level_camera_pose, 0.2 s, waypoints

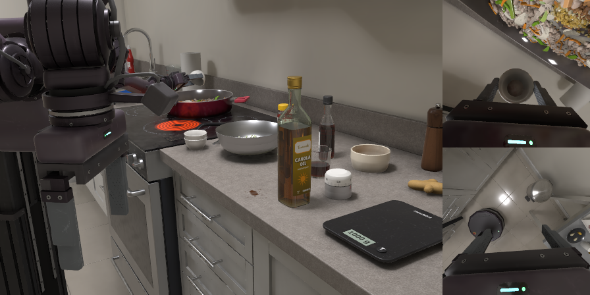R -144 218 432, 0 100 0, -17 0 -99, 110. L -124 271 1922, 81 -2 58, -52 45 73, 73. Base. Camera 426, -1 29 96, 100 4 0
R464554358500600500483500401110 L469568730581498558448545573073 B500500500

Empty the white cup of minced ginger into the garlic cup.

L469568730583508555454564561064
